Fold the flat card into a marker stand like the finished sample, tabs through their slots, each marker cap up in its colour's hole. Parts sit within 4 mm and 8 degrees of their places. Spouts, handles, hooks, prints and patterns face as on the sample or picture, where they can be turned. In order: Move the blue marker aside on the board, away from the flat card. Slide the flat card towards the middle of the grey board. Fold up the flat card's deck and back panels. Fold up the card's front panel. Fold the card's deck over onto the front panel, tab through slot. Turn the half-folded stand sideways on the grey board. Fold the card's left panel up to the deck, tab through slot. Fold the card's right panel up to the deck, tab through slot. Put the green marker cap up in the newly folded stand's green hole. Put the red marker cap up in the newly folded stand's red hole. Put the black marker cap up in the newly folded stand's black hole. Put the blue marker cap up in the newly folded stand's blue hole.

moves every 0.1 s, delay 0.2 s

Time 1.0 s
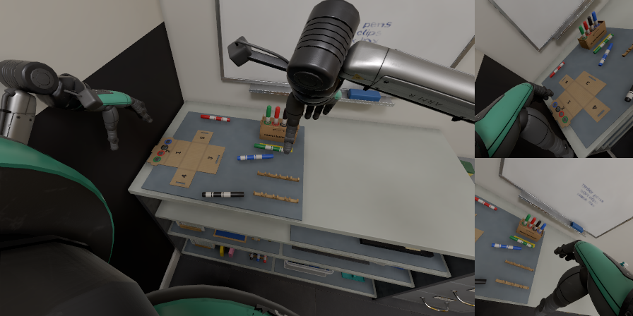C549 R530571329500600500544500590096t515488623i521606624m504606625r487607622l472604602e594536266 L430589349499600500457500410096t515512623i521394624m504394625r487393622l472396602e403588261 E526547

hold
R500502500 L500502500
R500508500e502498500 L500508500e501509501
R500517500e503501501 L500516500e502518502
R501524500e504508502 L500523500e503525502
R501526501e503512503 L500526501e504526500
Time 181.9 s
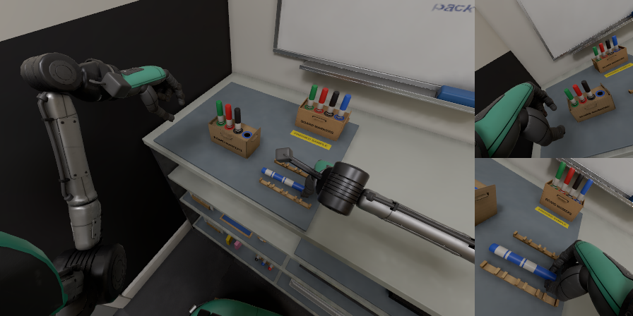C550 R541615320483598511556501583005t515531624i516558625m506544572r490540564l479539558e605574244 L460573349527594519457530415018t515476625i515430626m506457574r490460566l479461560e433599268 E516542

R497486502502498498500t502514496m500500497l500500498
R494481505504494495500m500500497r500500497l500500498
R488474510507488489500
R483468515510483484500m500500497r500500497l500501498
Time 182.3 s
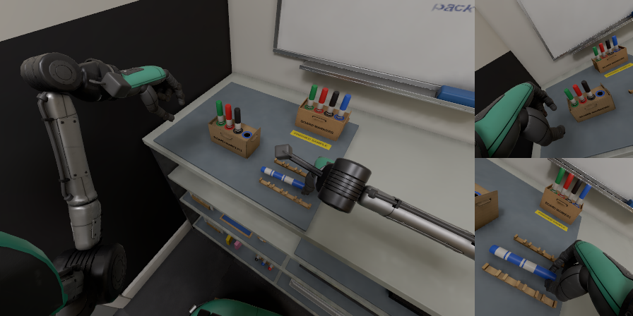C550 R540610321485598513553497585005t515532624i516559625m507544568r491540560l479540555e605572246 L460572349527594520457530415018t515476625i515430626m506457574r490460566l479461560e433599268 E516542

R477464520513478480500e491483527
R474463522515475477500e492479527
R474464522515474476500m500500497r499501499l500501498
R476466521515474477500
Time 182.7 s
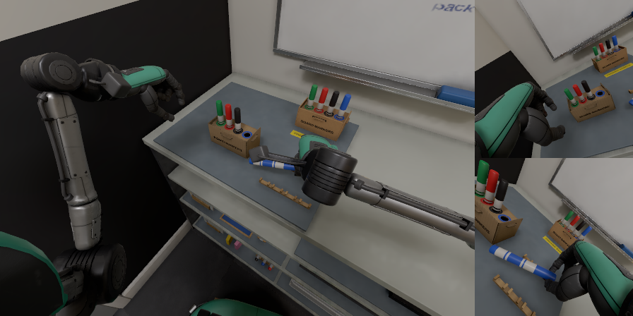C550 R533598328503597526527474593005t515532624i516558625m507544566r491540558l479541553e602568253 L460572349526594520457530415018t515476625i515430626m506457574r490460566l479461560e433599268 E516542

R476466521515474477500
R475465521516473476500m500501499r500501499
R475464522516472476500e500472512
R476465522516472476500e502469509
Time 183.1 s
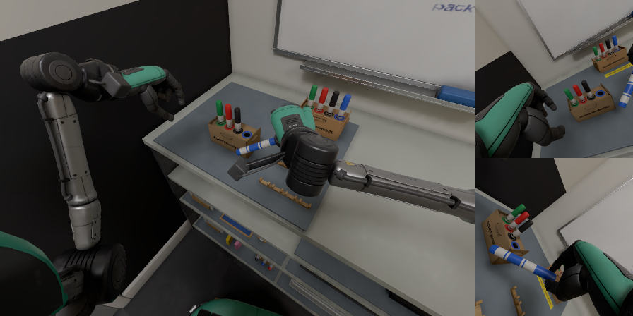C550 R522581339522581554472452583005t515532624i516558625m507545563r490541557l478541551e599557264 L460572349526594520457530415018t515476625i515430626m506457574r490460566l479461560e433599268 E516542

R478469521516472476500r500502499e504471506
R481476519516473476500e505474503
R485485516515474477500
R489492513515474478500
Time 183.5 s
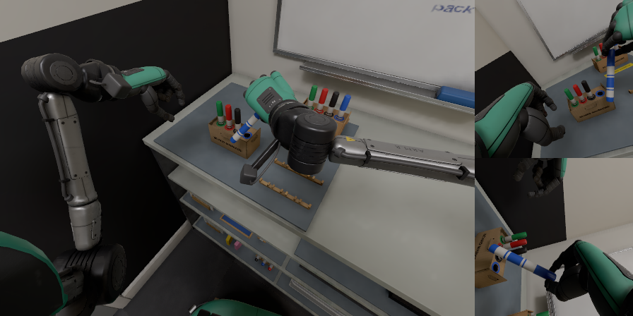C550 R513567349520557579427455552005t515532624i516558625m507545563r490543556l478541551e600545267 L460573349527594519457530415018t515476625i515430626m506457574r490460566l479461560e433599268 E516542

R491499511514473478500
R492502510514473477500
R494504509514475478500
R495507508512478481500
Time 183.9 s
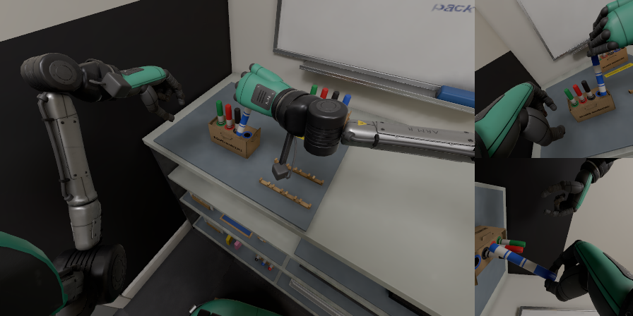C550 R507564355503534594403477511005t515532624i516558625m507545563r490543556l478541551e602538266 L460573349527594520457530415018t515476625i515430626m506457574r490460566l479461560e433599268 E516542

R496509507508484487500
R497509504505490492500
R499509502503495496500
R500507500
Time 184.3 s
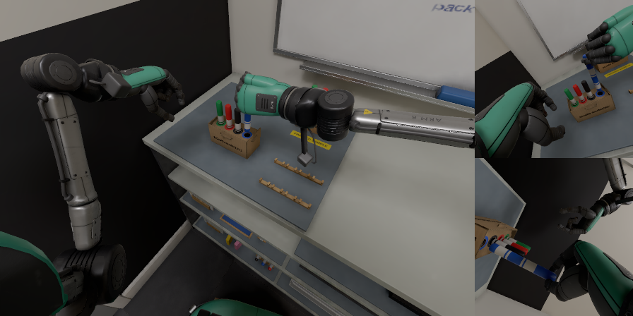C550 R505566357486522597401497487005t515532624i516558625m507545563r490543556l478541551e602536266 L460573349527594520457530415018t515476625i515430626m506457574r490460566l479461560e433599268 E516542

hold
R500500500
hold
hold
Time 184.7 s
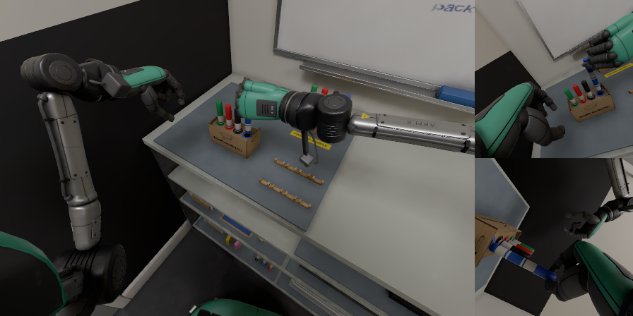C550 R505569358484521597401499484005t515532624i516558625m507545563r490543556l478541551e602539267 L460573349527594520457530415018t515476625i515430626m506457574r490460566l479461560e433599268 E516542

R499500499
R498501498
R498501498
R498501499
R499501499
R499502499
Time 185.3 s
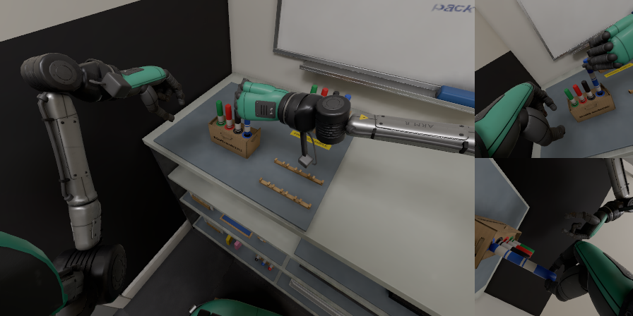C550 R504569357484521597401499484005t515532624i516558625m507545563r490543556l478541551e601539267 L460573349527594519457530415018t515476625i515430626m506457574r490460566l479461560e433599268 E516542

R500502500
R500504500
R500504500
R500505499
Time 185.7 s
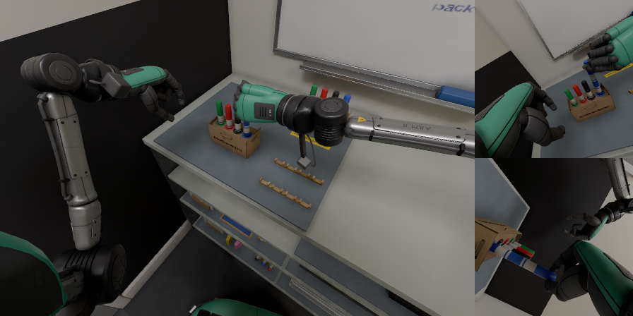C550 R504570357484521596401499484005t515532624i516558625m507545563r490543556l478541551e601540267 L460573349527594519457530415018t515476625i515430626m506457574r490460566l479461560e433599268 E516542

hold
R500502500
R500500500
hold
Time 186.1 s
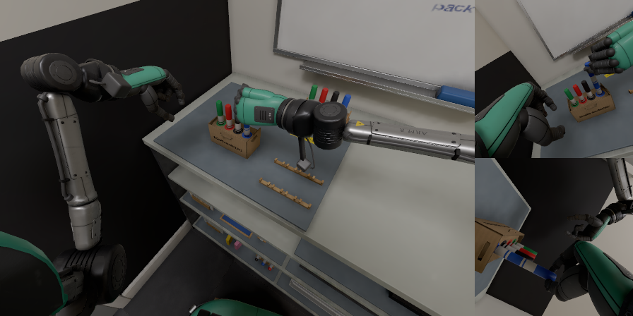C550 R504572357484521597401499484005t515532624i516558625m507545563r490543556l478541551e601542267 L460573349527594519457530415018t515476625i515430626m506457574r490460566l479461560e433599268 E516542

hold
R500503500
R500507500
R500514500
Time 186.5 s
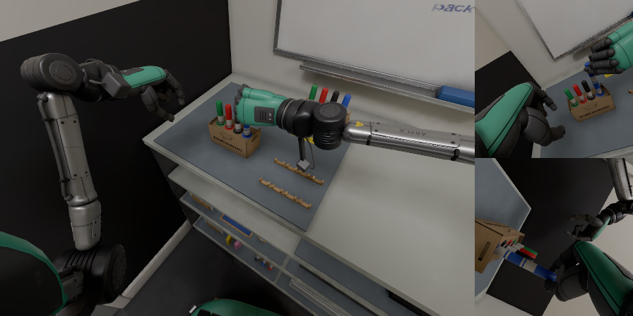C550 R504572357484521597401499484005t515532624i516558625m507545563r490543556l478541551e601542267 L460573349527594520457530415018t515476625i515430626m506457574r490460566l479461560e433599268 E516542

R500519499
R501521499
R501520500
R500516500
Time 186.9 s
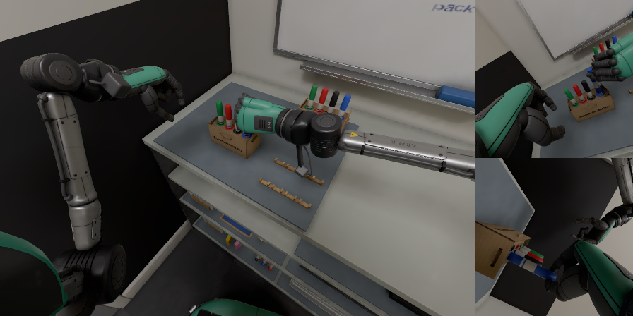C550 R504580357484521596401499484005t515532624i516558625m507545563r490543556l478541551e600549265 L460573349527594519457530415018t515476625i515430626m506457574r490460566l479461560e433599268 E516542

R500512500
R500507499
R500503499
hold
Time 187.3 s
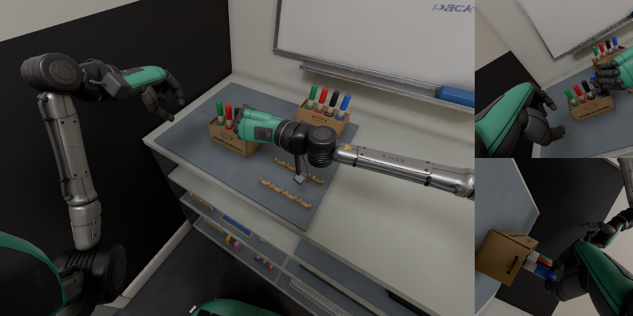C550 R504585357484521597401499484005t515532624i516558625m507545563r490543556l478541551e600554264 L460573349527594519457530415018t515476625i515430626m506457574r490460566l479461560e433599268 E516542

R500500500
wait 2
Rt502511497i502490497
Rt500504499i500497499
Rt500499500i500501500
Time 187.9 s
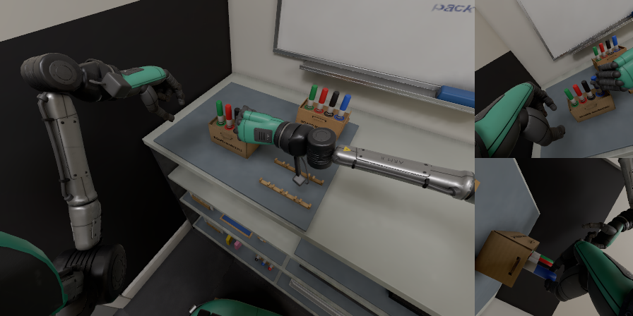C550 R504586357484521597401499484005t515532624i516559625m507545563r490543556l478541551e600555264 L460573349527594519457530415018t515476625i515430626m506457574r490460566l479461560e433599268 E516542

Rt500498500i500501500
Rt500498500i500501500
Rt500498500i500502500
Rt500495500i499507500m500500502r500499501l500499501
Rt500493500i499509500m500501504r500499502l501498503
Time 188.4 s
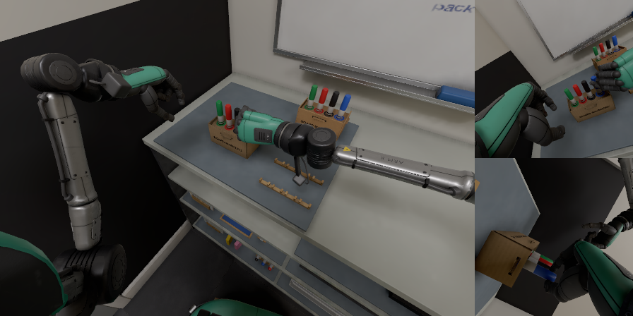C550 R504586357484521597401499484009t515529624i516561626m507545563r490543556l478541551e600555264 L460573349527594519457530415018t515476625i515430626m506457574r490460566l479461560e433599268 E516542

Rt500496500m500499505r500498506l500498505
Rm500498507r500499504
Rr500499506
Rm499501503r500499505l501500502
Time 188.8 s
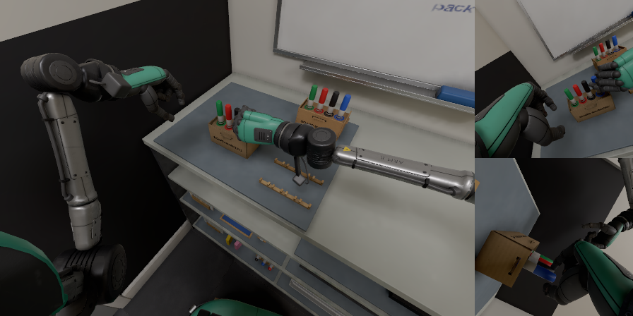C550 R504586357484521597401499484019t515524624i515569626m507545567r490541560l478539555e600555264 L460573349527594519457530415018t515476625i515430626m506457574r490460566l479461560e433599268 E516542

Rm499500502
Rm500500502l501500502
Rm500500502l500500502
Rm500500502
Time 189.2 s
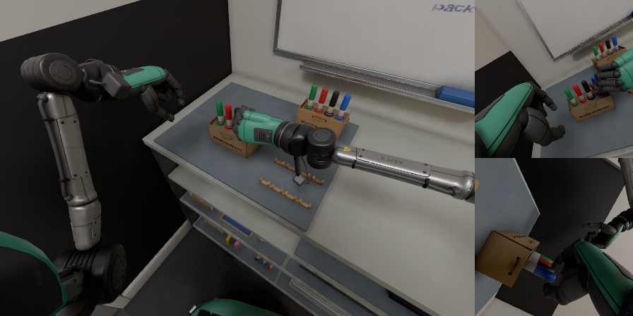C550 R504586357484521597401499484018t515524624i515570626m506544572r490540565l479539558e600555264 L460573349527594520457530415018t515476625i515430626m506457574r490460566l479461560e433599268 E516542

Rl500500502
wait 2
R501499497
R501498493
R502495488
R503492484
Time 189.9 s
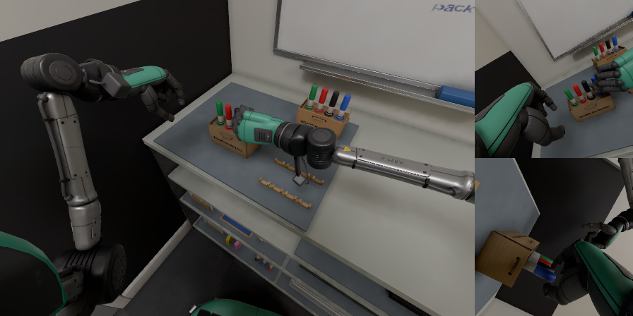C550 R504586357484521597401499484018t515524624i515570626m506543574r490540566l479539560e600555264 L460573349527594519457530415018t515476625i515430626m506457574r490460566l479461560e433599268 E516542

R504486481
R503481479e513476495
R503476478e513471495
R504474479e513472493
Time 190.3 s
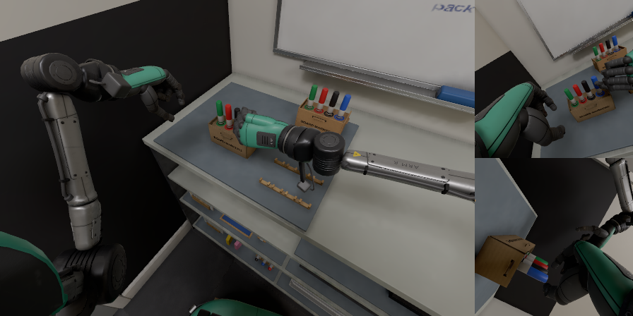C550 R505581349484521597401499484018t515524624i515570626m506543574r490540566l479539560e605549261 L460573349527594519457530415018t515476625i515430626m506457574r490460566l479461560e433599268 E516542

R503479483
R502485488
hold
hold
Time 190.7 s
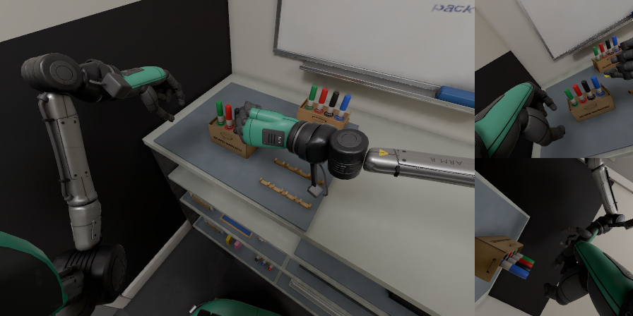C550 R507572341484521597401499484018t515524624i515570626m506543574r490540566l479539560e609540259 L460573349527594520457530415018t515476625i515430626m506457574r490460566l479461560e433599268 E516542

R500500500
hold
hold
hold
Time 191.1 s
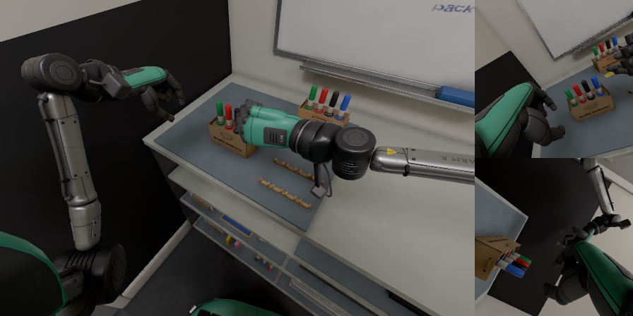C550 R507571341484521597401499484018t515524624i515570626m506544574r490540566l479539560e610539258 L460573349527594519457530415018t515476625i515430626m506457574r490460566l479461560e433599268 E516542

hold
hold
hold
hold
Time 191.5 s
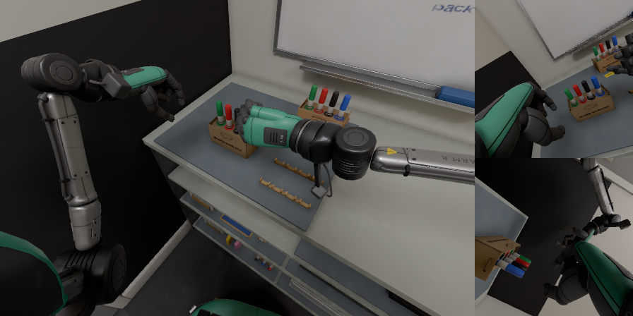C550 R507571341484521597401499484018t515524624i515570626m506543574r490540566l479539560e610539258 L460573349527594520457530415018t515476625i515430626m506457574r490460566l479461560e433599268 E516542

hold
hold
hold
hold
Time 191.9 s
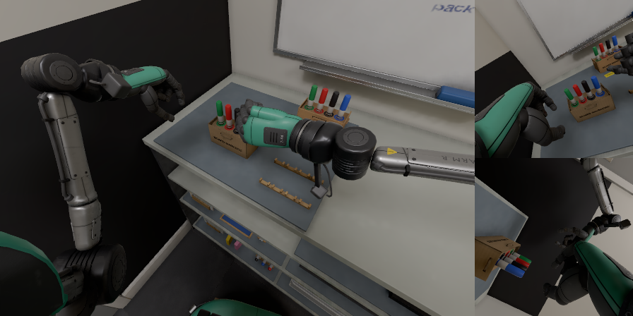C550 R507571341484521597401499484018t515524624i515570626m506544574r490540566l479539560e610539258 L460573349527594520457530415018t515476625i515430626m506457574r490460566l479461560e433599268 E516542

done
